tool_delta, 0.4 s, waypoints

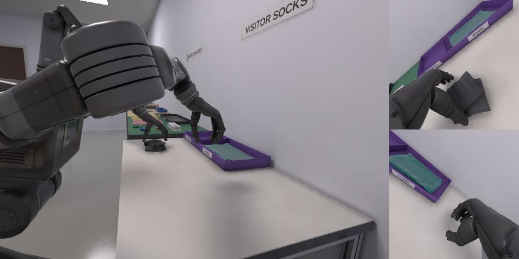R 40 138 595, 4 100 1, 94 -4 34, 34, tips 15 22 124, 21 71 125, 4 72 125, -13 72 122, -28 74 110. L -199 238 979, 1 100 0, -94 1 -34, 96, tips 15 10 124, 21 -104 125, 4 -104 125, -13 -104 122, -28 -103 103. Base. Camera 1109, 1 18 98, 100 -4 0

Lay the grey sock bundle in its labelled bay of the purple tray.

R489486496504500500499t500500500m500500500r500500500l500500500 L499504525499500500500t500500500i500500500m500500500r500500500l500500500 B500500500
